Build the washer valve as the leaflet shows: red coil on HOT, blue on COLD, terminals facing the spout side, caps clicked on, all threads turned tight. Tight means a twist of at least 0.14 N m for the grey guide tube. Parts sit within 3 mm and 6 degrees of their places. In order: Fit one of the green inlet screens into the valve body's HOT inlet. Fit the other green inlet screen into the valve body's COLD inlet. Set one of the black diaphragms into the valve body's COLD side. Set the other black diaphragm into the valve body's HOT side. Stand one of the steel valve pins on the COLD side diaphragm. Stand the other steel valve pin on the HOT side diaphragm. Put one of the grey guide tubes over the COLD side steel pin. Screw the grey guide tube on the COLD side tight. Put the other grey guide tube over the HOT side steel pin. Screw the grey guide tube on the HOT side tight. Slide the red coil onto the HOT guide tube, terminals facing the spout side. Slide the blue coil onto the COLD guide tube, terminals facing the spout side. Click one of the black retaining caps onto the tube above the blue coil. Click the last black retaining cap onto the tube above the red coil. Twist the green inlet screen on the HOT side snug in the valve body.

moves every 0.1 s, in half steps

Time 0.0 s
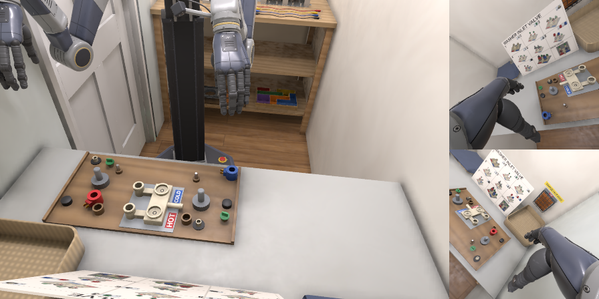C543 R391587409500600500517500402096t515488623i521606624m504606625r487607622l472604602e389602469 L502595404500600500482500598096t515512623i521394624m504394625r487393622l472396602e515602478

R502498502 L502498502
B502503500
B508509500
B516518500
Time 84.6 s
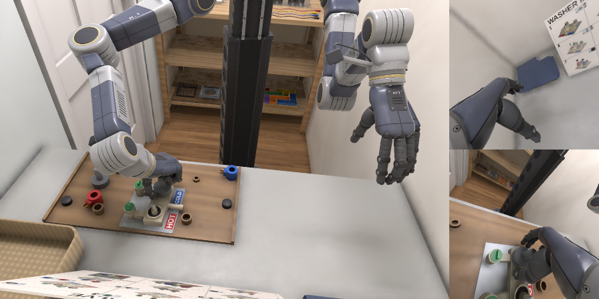C543 R465650380500600500549500587055t515511624i524582625m506582625r490541566l479539560e426579423 L574599358498600498485501599096t515512623i521394624m504394625r487393622l472396602e581608432

R500500504500446502500
R500498502500468500500
R502498502500486500500
hold
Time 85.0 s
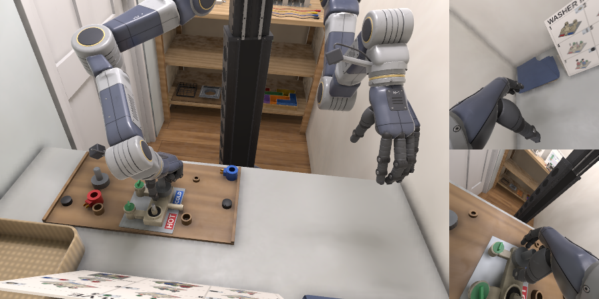C543 R465650380500600500530500596055t515511624i524582625m506582625r490541566l479539560e430577419 L574599358498600498485501599096t515512623i521394624m504394625r487393622l472396602e581608432

hold
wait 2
Rt500505500i500495500m500495500
hold
R502498502t500505500i500495500m500495500
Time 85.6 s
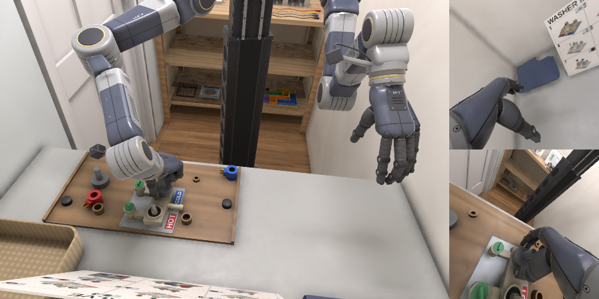C543 R465650380500600500530500595047t515515625i524578626m506577625r490541566l479539560e430577419 L574599358498600499485501599096t515512623i521394624m504394625r487393622l472396602e581608432

Rt500504500i500495500m500495500
Rt500504500i500495500m500495500
R502498502500504500500t500499500i500495500m500495500
R502498502500518500500i500495500m500499500
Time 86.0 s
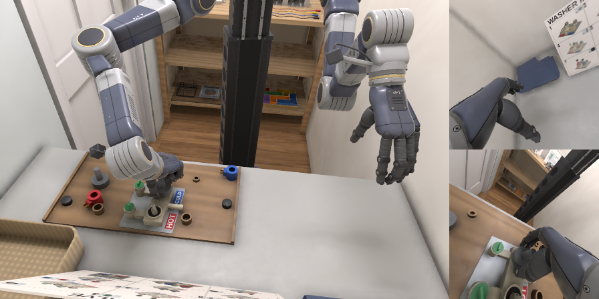C543 R465650380500600500533500595042t515516625i524573626m506573626r490541566l479539560e430577419 L574599358498600499485501599096t515512623i521394624m504394625r487393622l472396602e581608432

R502498502498536500500t500503499i500499499m500498499e485504515
R500498502498564500500t500510499i499497499m500496499r500500498l500500499
R500498500500588500500t501515498i499494499m500493498r500500497l501500497e461518558
R500498502502600500500t501514498i499492499m500492498
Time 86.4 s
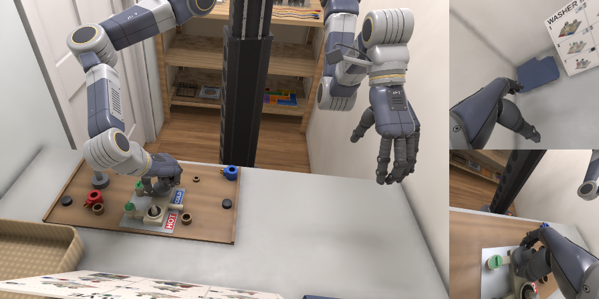C543 R465650380500600500569500572039t515519624i524573625m506574626r490541565l479539558e424580427 L574599358498600499485501599096t515512623i521394624m504394625r487393622l472396602e581608432

R500498502500602500500r500500497l501501497e459526582
R500498502500602500500r500500497
R500498500500602500500m500491497r500500497l500500498e468520595
R500498500500602500500r500500497l500500498
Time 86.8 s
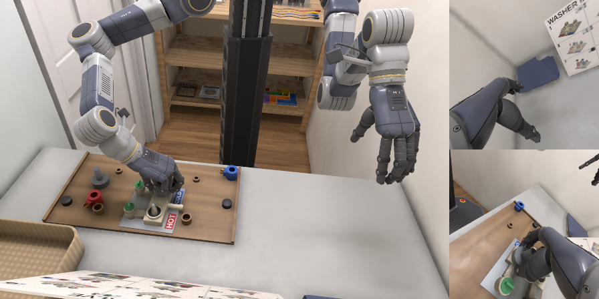C543 R465650380500600501600500494038t515519624i524572626m506573625r490540561l479540555e416585446 L574598358498600499485501599096t515512623i521394624m504394625r487393622l472396602e581608432

R498498500498600500500e480508590
R498498502498596502500r500501497l500501498
R498498502500592502500
R498498502500586500500e498506550
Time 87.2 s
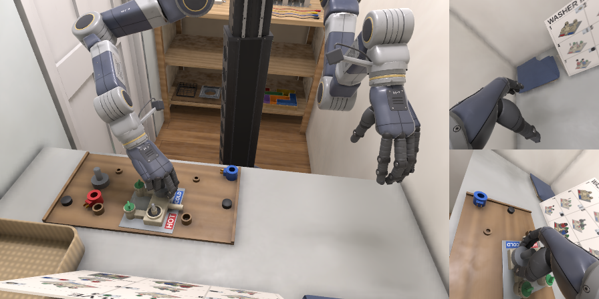C543 R465650380500600502572501430038t515519624i524572626m507573625r490541558l479541553e412585463 L575599358498600499485501599096t515512623i521394624m504394625r487393622l472396602e581608432

R498498502498578500500m499492498r499501498l500501498
R500500504500576502500e521546534
R500500504500580502500
R500502502500582500500
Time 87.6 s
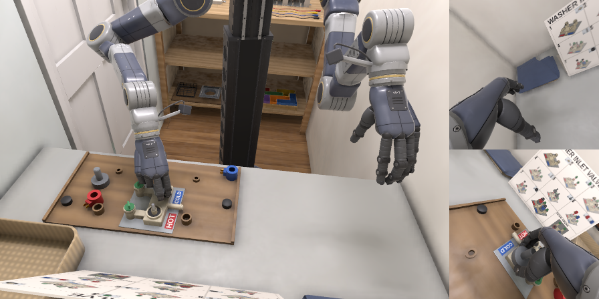C543 R465651380500600501528501404038t515519624i524572626m506573625r490542556l478542551e417595472 L574599358498600499485501599096t515512623i521394624m504394625r487393622l472396602e581608432

R498502502500584500500
R498502502502582502500
R498502502502576502500
R498502502502570502500
